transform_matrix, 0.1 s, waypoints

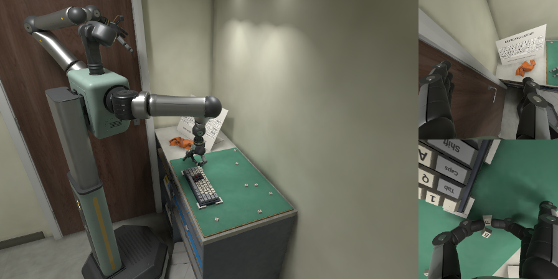R 459 -225 23, -1 4 -100, -18 98 4, 9, tips 0 -15 129, 23 93 137, 0 12 131, -23 93 137. L 328 245 674, 75 15 -64, -17 -89 -41, 126, tips 0 76 145, 23 -74 147, 0 -74 147, -23 -74 147. Base. Camera -322 -1169 871, 59 64 -48, 74 -67 2
right matrix: -0.983 -0.184 -0.012 0.459 -0.185 0.982 0.041 -0.225 0.004 0.043 -0.999 0.023; gripper: 0.009; thumb: 0.000 -0.015 0.129; index: 0.023 0.093 0.137; middle: 0.000 0.012 0.131; ring: -0.023 0.093 0.137
left matrix: 0.638 -0.170 0.751 0.328 -0.420 -0.894 0.155 0.245 0.645 -0.414 -0.642 0.674; gripper: 0.126; thumb: 0.000 0.076 0.145; index: 0.023 -0.074 0.147; middle: 0.000 -0.074 0.147; ring: -0.023 -0.074 0.147
base: 0.000 0.000 0.000

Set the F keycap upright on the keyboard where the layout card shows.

right matrix: -0.983 -0.184 -0.012 0.457 -0.184 0.982 0.041 -0.227 0.005 0.042 -0.999 0.036; gripper: 0.000; thumb: 0.000 -0.014 0.128; index: 0.023 0.092 0.137; middle: 0.000 0.008 0.129; ring: -0.023 0.092 0.137
left matrix: 0.642 -0.167 0.748 0.327 -0.414 -0.897 0.154 0.245 0.646 -0.409 -0.645 0.675
base: -0.001 0.000 0.000
